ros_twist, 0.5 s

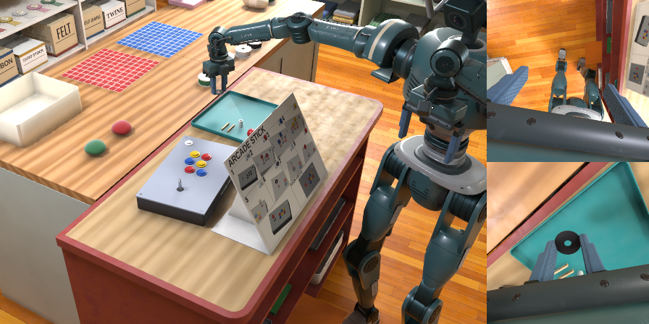R 249 -781 96, 0 0 -100, -100 6 0, 34. L 388 148 426, 0 0 -100, 0 -100 0, 110. Base. Camera 1339 643 1114, -52 -61 -60, -77 64 2

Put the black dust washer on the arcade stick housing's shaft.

right_twist: {linear: {x: 0.000, y: 0.000, z: 0.000}, angular: {x: 0.00, y: 0.00, z: 0.00}}
right_gripper: {position: 0.026}
left_twist: {linear: {x: 0.000, y: 0.000, z: 0.000}, angular: {x: 0.00, y: 0.00, z: 0.00}}
left_gripper: {position: 0.110}
cmd_vel: {linear: {x: 0.153, y: 0.062}, angular: {z: 0.005}}
